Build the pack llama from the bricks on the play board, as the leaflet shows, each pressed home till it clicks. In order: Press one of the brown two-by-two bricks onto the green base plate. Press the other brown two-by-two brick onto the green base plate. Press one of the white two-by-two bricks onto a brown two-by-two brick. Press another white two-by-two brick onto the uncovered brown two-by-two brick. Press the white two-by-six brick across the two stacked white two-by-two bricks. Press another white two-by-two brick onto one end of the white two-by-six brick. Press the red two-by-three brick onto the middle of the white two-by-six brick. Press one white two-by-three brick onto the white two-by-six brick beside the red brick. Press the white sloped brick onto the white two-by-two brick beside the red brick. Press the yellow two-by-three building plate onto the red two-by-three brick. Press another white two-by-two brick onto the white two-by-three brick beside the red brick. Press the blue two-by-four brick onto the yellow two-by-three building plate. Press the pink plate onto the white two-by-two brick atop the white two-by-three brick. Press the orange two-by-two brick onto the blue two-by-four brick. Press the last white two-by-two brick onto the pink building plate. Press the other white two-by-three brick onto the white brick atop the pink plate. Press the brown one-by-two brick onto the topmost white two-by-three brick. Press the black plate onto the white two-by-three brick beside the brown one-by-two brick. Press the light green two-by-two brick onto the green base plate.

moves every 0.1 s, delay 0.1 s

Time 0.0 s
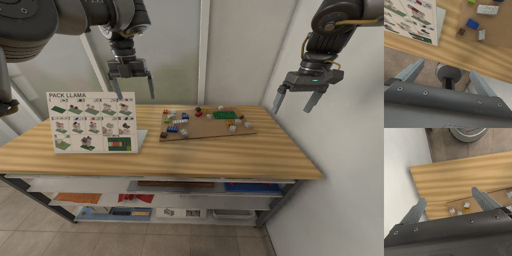C537 R588557350500600500400500493110e608488290 L449551367500600500600500507110e443494302 E496537

hold
B502500504
B507500514
B513500528
R497501503 L497502502 B520501541
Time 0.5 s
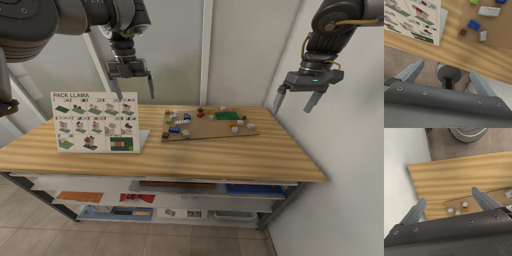C537 R588557350500600500400500493110e608488291 L449551367500600501600500507110e442494303 E496537

B525501552
R497500502 B530502561
L498500500 B533502568
R499499500 B535502571
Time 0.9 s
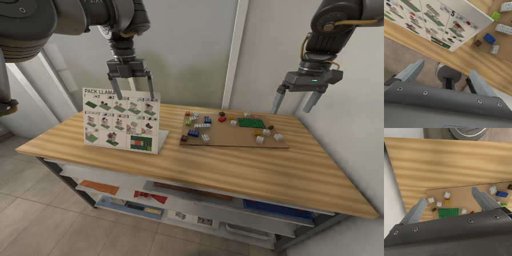C537 R588557350500600500400500493110e610488286 L449551366500600500600500507110e444494302 E496537

R499499500 B535502572
B534502571
B533502568
B529502561
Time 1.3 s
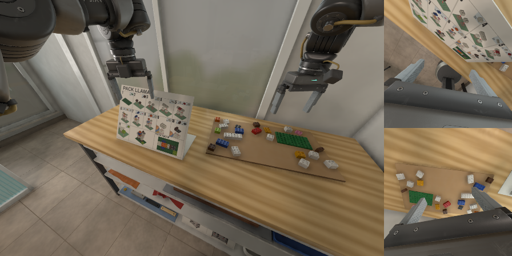C537 R588557350500600500400500493110e608488290 L449551366500600500600500507110e442494302 E496537

B525502552
B520501539
B514501526
R503500497 L503498498 B507501514
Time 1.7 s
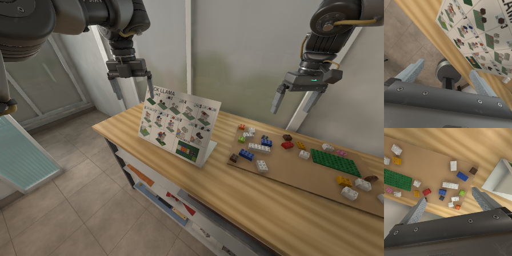C537 R588557350500600500400500493110e608488290 L449552366500600500600500507110e442494302 E496537

R503500497 L503499499
hold
hold
hold
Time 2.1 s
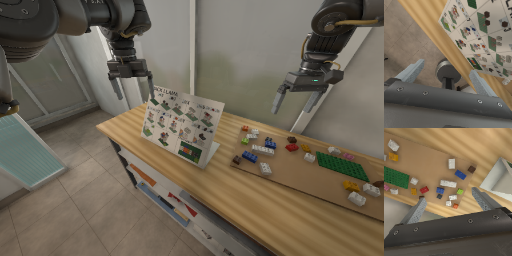C537 R588557350500600500400500493110e608488291 L449551367500600500600500507110e442494303 E496537

hold
L500500500
hold
hold
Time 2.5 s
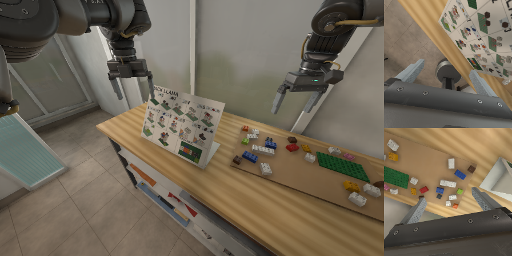C537 R588557350500600500400500493110e608488290 L449551367500600500600500507110e443494302 E496537

hold
hold
hold
R498501500500499501500
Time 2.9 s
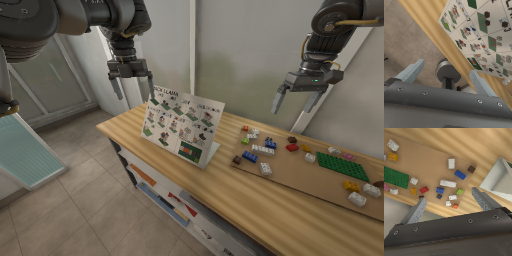C537 R588557350500600500400500493110e608488290 L449551367500600500600500507110e443494302 E496537

R496504501500498502500
R494507503499496503500
R491509504499494504500
R488511505499493506500e506512510
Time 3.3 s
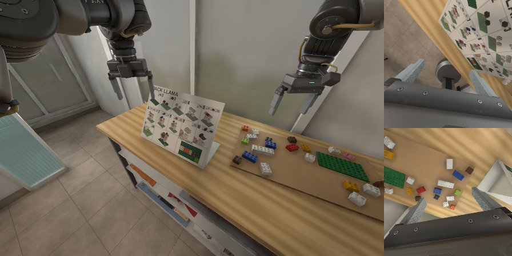C537 R586560351496600499401496488110e609490292 L449551367500600500600500507110e443494302 E496537

R485514505499491507500e509517512
R484516506499490508500e509518513
R482517506499489510500e510520513
R481517506499489512500e512523513
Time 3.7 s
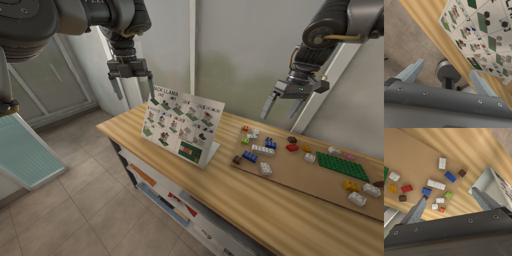C537 R578568354482598495406481471110e613498298 L449551367500600500600500507110e443494302 E496537

R479518506500488513500e513526513
R479518506501488514500e514528512
R480518506501488516500e515531511
R481517506502488517500e516534511
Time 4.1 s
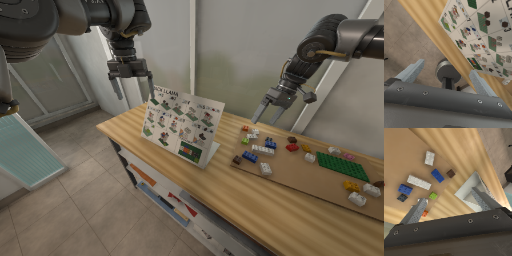C537 R570575357465593491417464457110e619510303 L449551367500600500600500507110e443494302 E496537

R482516506504488518500e518536508
R484514506505489519500e520539505
R488512507506490519500e519540503
R492511508508492520500e520540499
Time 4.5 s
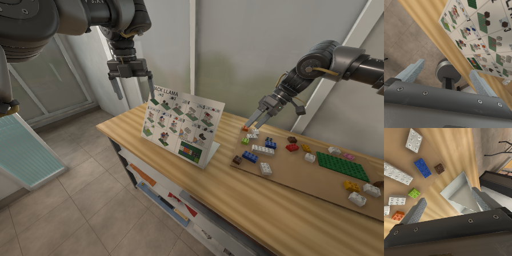C537 R563581359442581489438448441110e626526306 L449551367500600500600500507110e443494302 E496537

R497510509510493520500e522542495
R504508509511495519500e521541492
R510506510512497519500e522540488
R516504510514500518500e522540482
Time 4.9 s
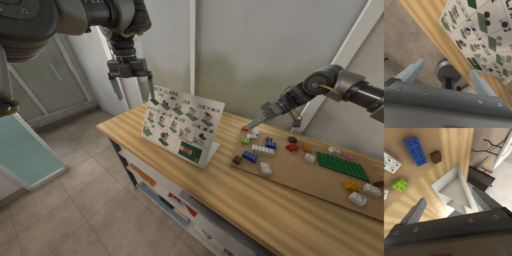C537 R564585364422562496460444428110e635543303 L449551367500600500600500507110e443494302 E496537

R524504511516502517500e524538478
R532503510517503514500e521533476
R539502509519505512500e521530471
R545501508520507509500e521525468
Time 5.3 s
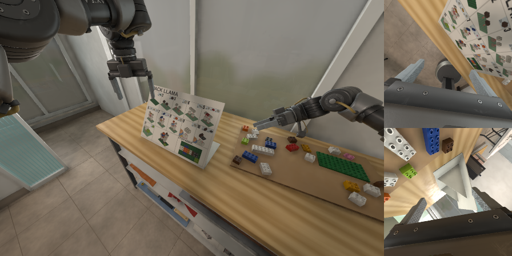C537 R577586368411543513467457416110e644558292 L449551367500600500600500507110e443494302 E496537

R551499506521509506500e521520465
R556497503521510503500e520515464
R560494500521510500500e516510463
R562492496521510497500e515505463
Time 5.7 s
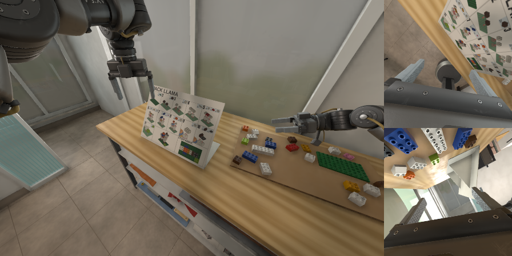C537 R602585370412530537457483411110e652565277 L449551367500600500600500507110e443494303 E496537

R562493492519510493500e514497463
R562496488516510490500e513490463
R561501483512509488500e512486466
R558509478505508487500e508483470
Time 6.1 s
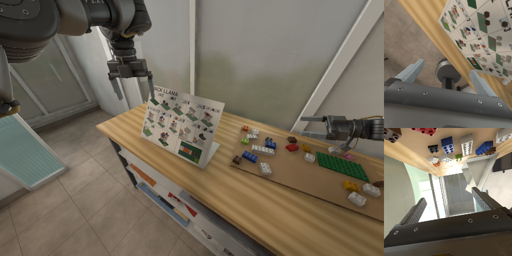C537 R629584364423530556444512418110e658562261 L449551367500600500600500507110e443494303 E496537

R556517474499508485500
R553523469493507485500e504474474
R550525463489507485500
R548525460486506485500
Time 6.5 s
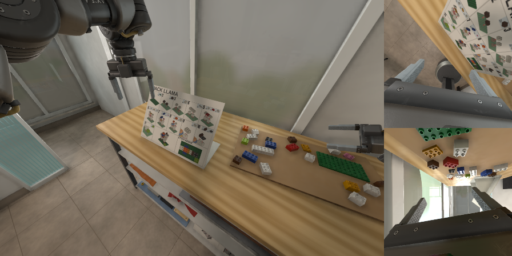C537 R652593351438550561439518423110e660550250 L449551367500600500600500507110e443494303 E496537

R545521459485505485500
R540517461484504485500
R536511463484503485500
R533505466485502486500
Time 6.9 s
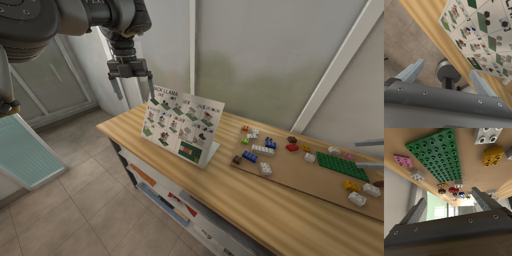C537 R670600334456575550438515423110e658536248 L449551367500600500600500507110e443494303 E496537

R529501470486501486500
R526497474486501487500
R522495478487500488500
R518493481488499488500
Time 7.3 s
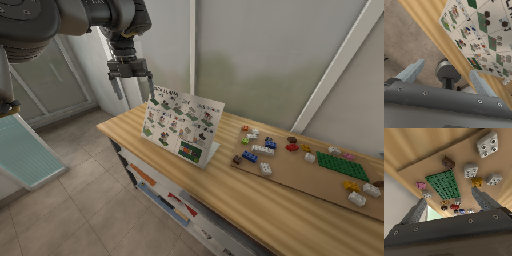C537 R683599321474591531440510421110e654523253 L449551367500600500600500507110e443494303 E496537

R516492484488498489500
R513491488489498490500
R511492492490498491500
R509492494491498492500
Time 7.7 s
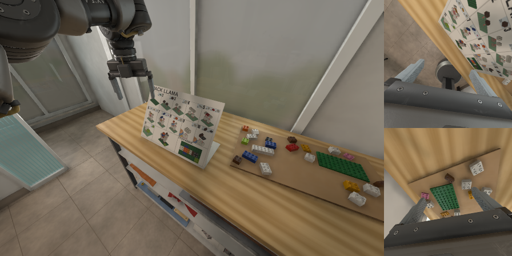C537 R688595317486597517443507418110e648514261 L449551367500600500600500507110e443494303 E496537

R507492495492497493500
R505493497493497494500
R504494498494498494500
R503495500495498495500
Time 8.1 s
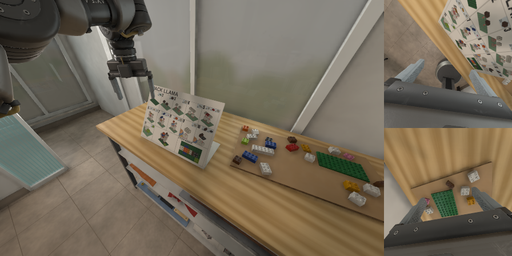C537 R691592315495600506447503415110e644510268 L449551367500600500600500507110e443494303 E496537

R502496500496498497500
R501497500496499497500
R501498500e498501506
R500498500499499499500e500502503
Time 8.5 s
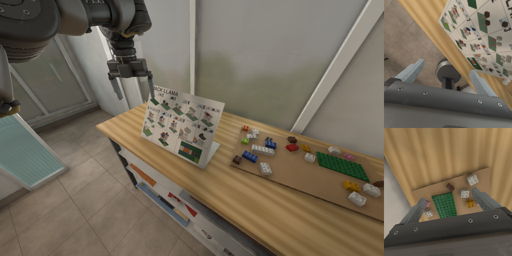C537 R692591315500600501449500414110e642509272 L449551367500600500600500507110e443494303 E496537

hold
hold
hold
B500500503
B500500513
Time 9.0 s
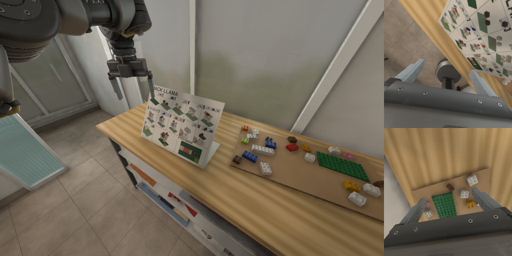C537 R691591315500600500449500414110e641509272 L449551367500600500600500507110e443494303 E496537

B500500529
R498499501 L497500500 B501500544
R497498502 B500500557
R497498503 B500500564
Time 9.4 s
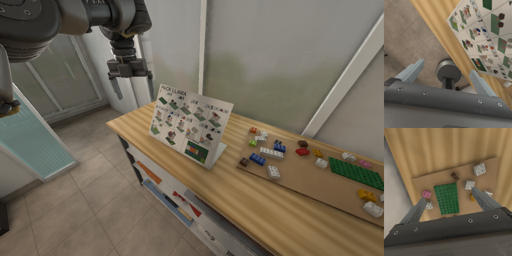C537 R691591316499600500449500414110e640509275 L449551367500600500600500507110e440494301 E496537

B500500567
B499500567
L499500499 B499500560
B499500551
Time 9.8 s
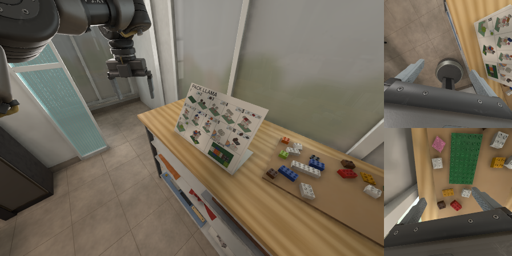C537 R691591316500600500449500414110e641509272 L449551366500600500600500507110e442494302 E496537

R500500499 L500500500 B499500536
R501501498 L502500500 B499500521
hold
R503501497 L503499499
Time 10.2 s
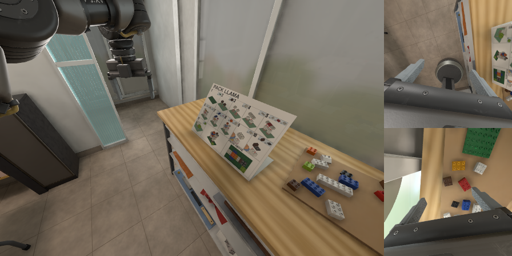C537 R691591316500600500449500414110e642509272 L449551367500600500600500507110e443494302 E496537

R502500498
hold
hold
hold
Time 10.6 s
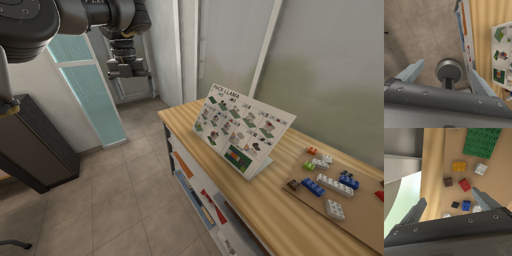C537 R692591315500600500449500414110e642509272 L449551367500600500600500507110e443494303 E496537

hold
R500500500
hold
hold
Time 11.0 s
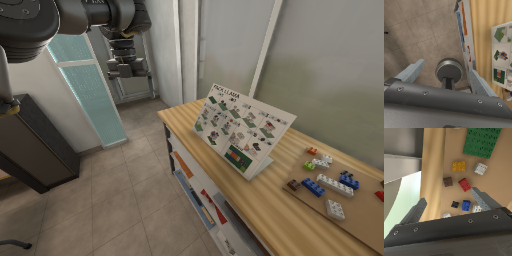C537 R692591315500600500449500414110e642509272 L449551367500600500600500507110e443494303 E496537

E493501
E471505
E439510
E410515
E394517
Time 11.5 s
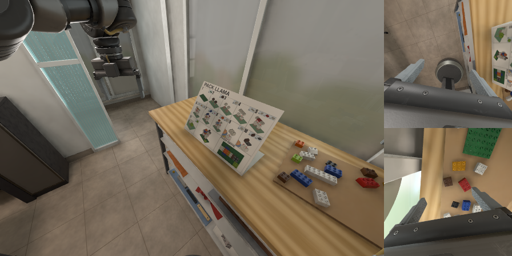C538 R676590344500600500463500407110e633508294 L429551357500600500598500522110e432494293 E487539

E398517
E420513
hold
hold
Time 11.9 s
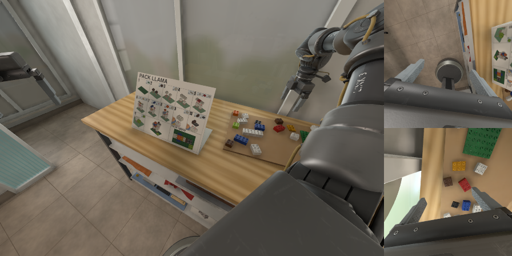C542 R616589405500600500504500400110e597507342 L384549318500600500581500559110e413492261 E463543

hold
hold
hold
hold
hold
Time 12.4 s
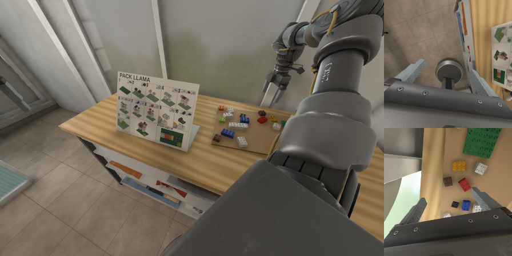C543 R608589410500600500508500400110e592507346 L381549313500600500578500563110e412492257 E461543

R500507500500500500490
R500516500500500500468
R501529499
R501539499500500500460
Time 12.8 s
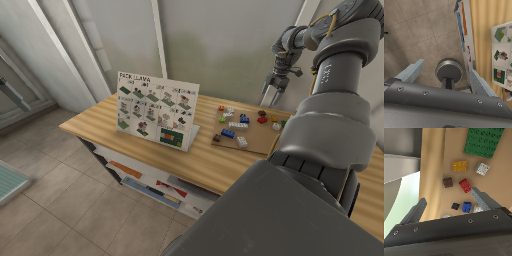C543 R609596410500600500508500400095e595511347 L381549313500600500578500563110e412492257 E461543

R501542500500500500460
R500541500500500500466
R500534499
R500524499
